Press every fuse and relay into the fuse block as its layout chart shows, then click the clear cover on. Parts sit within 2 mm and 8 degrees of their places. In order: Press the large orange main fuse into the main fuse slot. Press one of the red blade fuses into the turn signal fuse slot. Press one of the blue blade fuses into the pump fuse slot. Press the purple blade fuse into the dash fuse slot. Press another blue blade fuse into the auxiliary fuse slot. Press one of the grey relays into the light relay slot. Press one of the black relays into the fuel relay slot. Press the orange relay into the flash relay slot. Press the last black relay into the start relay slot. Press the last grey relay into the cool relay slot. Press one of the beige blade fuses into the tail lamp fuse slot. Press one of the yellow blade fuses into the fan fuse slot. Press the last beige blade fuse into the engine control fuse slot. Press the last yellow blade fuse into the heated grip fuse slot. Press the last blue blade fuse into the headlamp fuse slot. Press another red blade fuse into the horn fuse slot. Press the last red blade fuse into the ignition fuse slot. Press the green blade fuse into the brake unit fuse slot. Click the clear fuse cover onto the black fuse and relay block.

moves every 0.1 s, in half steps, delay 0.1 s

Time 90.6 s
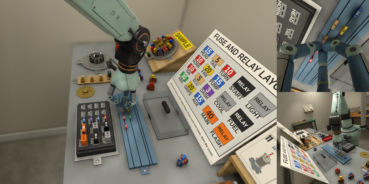C542 R493617364493600499597507522002t500489643i507504642m493504642e452502311

hold
hold
hold
R502520499
R502536499
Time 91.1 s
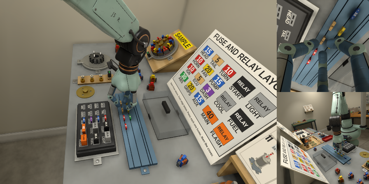C542 R493618365494600499597506522017t500483646i515508646m485508646e452502312

R502534499
R500522500
R500510500
hold
hold
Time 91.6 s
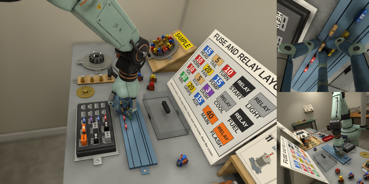C542 R494624364494600499597506522017t500483646i515508646m485508646e454506314

Rm501500500
Rt500504500i496498500m504498500
hold
Rt500504500i496498500m504498500
Rt500504500i496498500m504498500
Rt500504500i496497500m504498500
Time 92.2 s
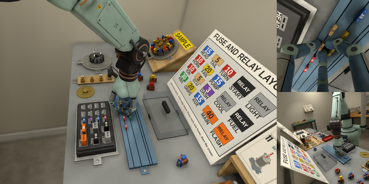C542 R494624364494600499597506522010t500487646i512507646m489507646e454506314

Rt500501500i499499500m501499500
Rt500516491i480488486m519488486
Rt500529478i466480467m534480467
Rt500537469i462476454m538476454
Rt500535471i464478457m536478457
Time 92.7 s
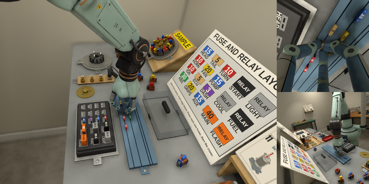C542 R494624364494600499597506522000t500489646i505505644m495505644e454506314

R500488500i464477458
R500472500m536478458
R486462492
R465460482
R448462473
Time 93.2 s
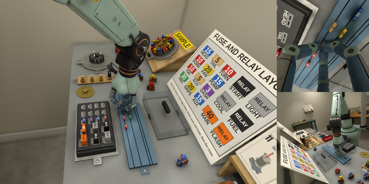C542 R493619364494600499597506522000t500491645i504505643m495504643e452502312

R441468468
R445484473
R463504483
R480512491
R493506497
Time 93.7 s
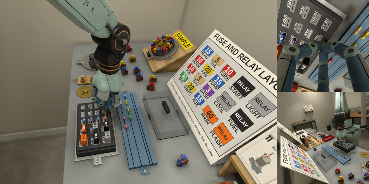C542 R479613357494600499597506522000t500491645i504505643m495504643e444493305

hold
hold
R500502500
R500506500
R501510502
R501514502
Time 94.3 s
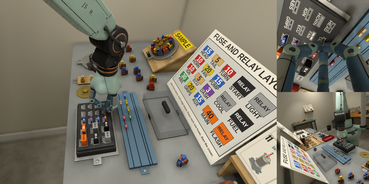C542 R479614357494600499597506522000t500491645i504505643m495504643e444493305

R501516502
R500518500
R500520500
R502522499t500533473
R502524499
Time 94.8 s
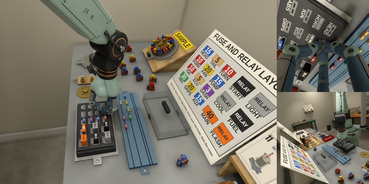C542 R478617357494600499597506522000t500492644i504505643m495505643e445494307

hold
hold
R503514501t500518488i479486482m522486482
R503506501t500499500i499500500m501500500
Rt500498500i502501500m498501500
R500504500t500497500i503502500m497502500
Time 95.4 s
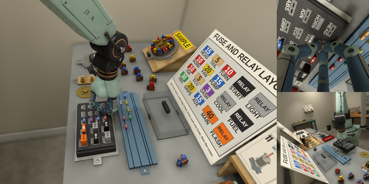C542 R479618357494600499597506522000t500490645i505505644m495505644e445495307

Rm497502500
R500502500
Rt500499500
R500498500i501501501
R500488500
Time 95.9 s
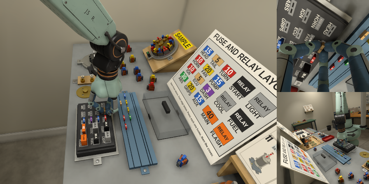C542 R479618357494600499597506522006t500487644i507506643m492506643e445495307

R500476500
R500472500
R500478500i503501500m497501501
R500488500t500498501i505501501m495501502
R500496500t500497502i506501502m495502502
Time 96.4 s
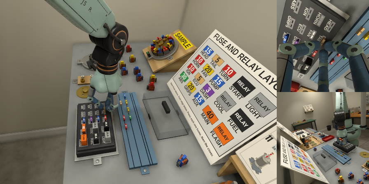C542 R479612357494600499597506522009t500486644i509507644m490507644e443492305

Rt500496502i505501502m496501502
Rm497501501
Rt500504501i498498501m502498501
R500502500
R498504501t500505500i496498500
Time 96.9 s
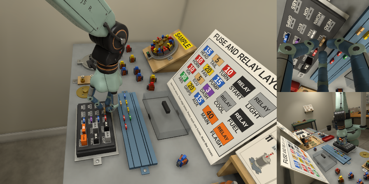C542 R479612357494600499597506522015t500485647i514508647m486508646e443492304

Rt500506500i495498500m504498500
R500502500t500506500i495498500m504498500
R500502500t500505500i496498500m504497500
R500504500t500505500i495497500m505497500
R500504500i495497500m505497500
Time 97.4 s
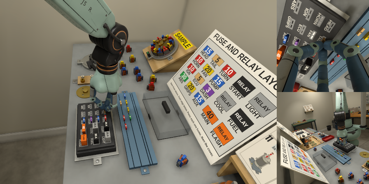C542 R478613357494600499597506522002t500493647i508505647m491505647e443492305

R500504500t500502499i498498499m502499499
R500508500t500506497i494496496m506496496
R500516500
R499520498i494496497m506497497
R499522498
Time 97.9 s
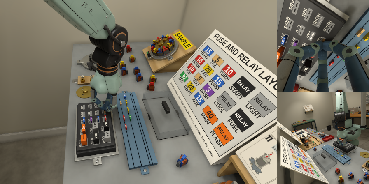C542 R479614357494600500597506522000t500493648i506503646m493503646e444493305

R499520498t500520488i478487484m523488484
Rt500533475i464480464m536480465
Rt500540465i458476449m542477450
Ri459477451m541477451
R499514498t500538466i460477452m540478452
